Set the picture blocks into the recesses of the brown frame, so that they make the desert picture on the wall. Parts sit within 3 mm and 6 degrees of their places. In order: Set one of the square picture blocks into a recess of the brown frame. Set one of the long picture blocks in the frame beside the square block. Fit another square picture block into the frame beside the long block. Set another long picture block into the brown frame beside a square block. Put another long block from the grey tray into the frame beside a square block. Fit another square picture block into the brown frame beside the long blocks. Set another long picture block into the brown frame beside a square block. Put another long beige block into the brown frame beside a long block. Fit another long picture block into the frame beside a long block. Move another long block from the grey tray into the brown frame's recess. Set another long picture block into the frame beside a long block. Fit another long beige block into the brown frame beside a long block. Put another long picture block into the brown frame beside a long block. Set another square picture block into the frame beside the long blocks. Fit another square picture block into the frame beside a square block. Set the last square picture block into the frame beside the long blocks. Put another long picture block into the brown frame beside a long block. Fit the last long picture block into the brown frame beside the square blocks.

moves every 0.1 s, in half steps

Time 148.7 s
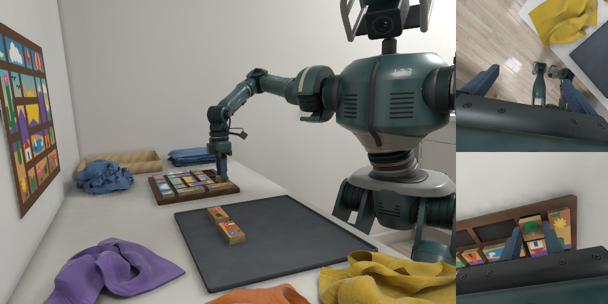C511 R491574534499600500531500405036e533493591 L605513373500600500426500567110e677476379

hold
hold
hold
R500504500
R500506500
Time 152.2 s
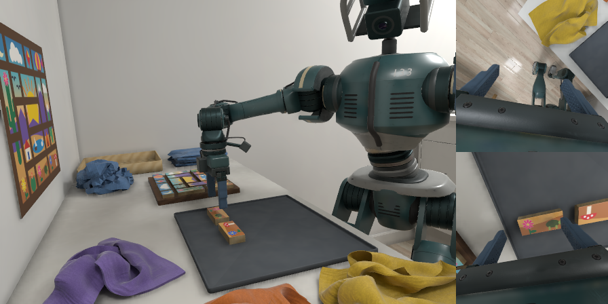C511 R489573462500600500530500405097e493521537 L605513373500600500426500567110e677476379

R498516477
hold
R502502499500502500500
hold
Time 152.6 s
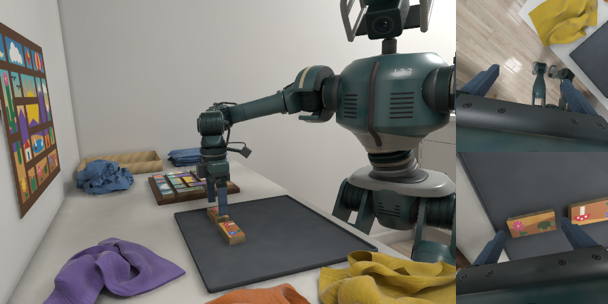C511 R489575459499600500530500405097e493523534 L605513373500600500426500567110e677476379

R500500500
R500504500
R500512500
R500520500
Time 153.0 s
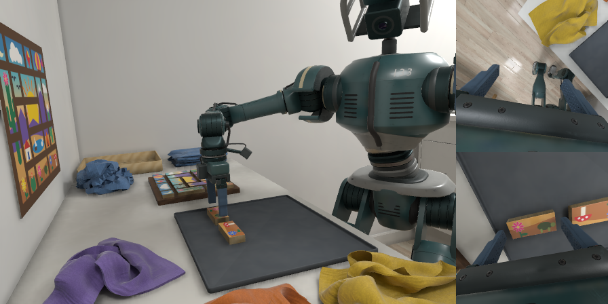C511 R489575459499600500529500404097e493523534 L605513373500600500426500567110e677476379

R500522500
R500516500500500500485
R500510500
hold
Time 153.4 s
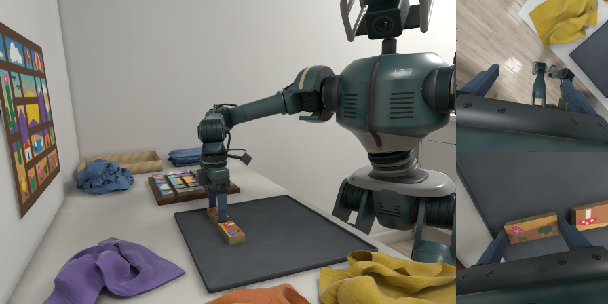C511 R489579459499600500529500404087e493524534 L605513373500600500426500567110e677476379

hold
hold
R500504500500500500495
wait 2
R500482500
R501462502
R500448503500508500500
